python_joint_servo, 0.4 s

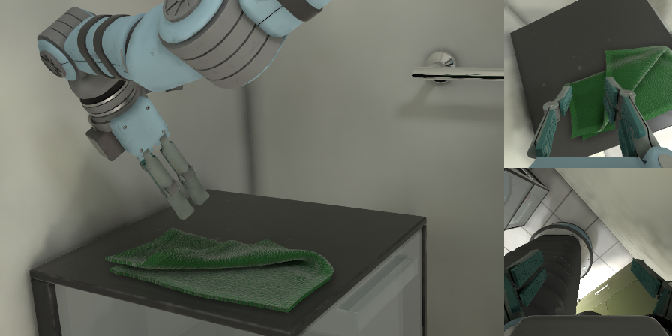R joints -7 0 90 0 -83 0, 266 -212 769, 0 0 -100, 0 -100 0, 120. L joints 31 46 50 70 -86 83, 445 450 973, 31 -43 -85, -91 -40 -14, 48. Torso joints 483. Camera -443 525 1227, 95 -19 -25, -21 -98 -6
right.servo_j([-0.120, 0.000, 1.566, 0.000, -1.446, 0.000])
right.gripper.move(0.120)
left.servo_j([0.537, 0.799, 0.866, 1.220, -1.493, 1.441])
left.gripper.move(0.048)
torso.move(0.483)

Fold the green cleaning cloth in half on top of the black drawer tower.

left.servo_j([0.495, 0.732, 1.187, 1.012, -1.648, 1.905])
